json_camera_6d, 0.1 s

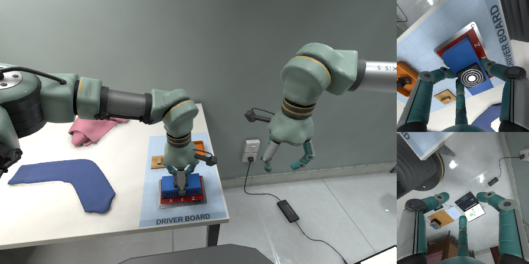R 207 72 503, 3 76 64, 81 -39 43, 60, tips 0 -38 147, 33 19 147, -33 19 146. L -48 138 577, -1 78 62, 9 62 -78, 39, tips 0 44 146, 11 -15 142, -13 -14 142. Base. Camera 516, 0 -77 -64
{"right": {"position": [0.207, 0.072, 0.503], "rotation": [-0.579, -0.512, 0.634, 0.815, -0.392, 0.428], "gripper": 0.060, "thumb": [0.000, -0.038, 0.147], "index": [0.033, 0.019, 0.147], "middle": [-0.033, 0.019, 0.146]}, "left": {"position": [-0.048, 0.138, 0.577], "rotation": [0.996, -0.050, 0.073, 0.089, 0.618, -0.781], "gripper": 0.039, "thumb": [0.000, 0.044, 0.146], "index": [0.011, -0.015, 0.142], "middle": [-0.013, -0.014, 0.142]}, "base": [0.000, 0.000, 0.000]}

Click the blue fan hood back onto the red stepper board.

{"right": {"position": [0.207, 0.072, 0.503], "rotation": [-0.579, -0.512, 0.634, 0.815, -0.391, 0.429], "gripper": 0.060, "thumb": [0.000, -0.038, 0.147], "index": [0.033, 0.019, 0.147], "middle": [-0.033, 0.019, 0.146]}, "left": {"position": [-0.049, 0.150, 0.586], "rotation": [0.995, -0.053, 0.081, 0.096, 0.621, -0.778], "gripper": 0.024, "thumb": [0.000, 0.004, 0.130], "index": [0.011, 0.010, 0.135], "middle": [-0.011, 0.010, 0.134]}, "base": [0.000, 0.000, 0.000]}
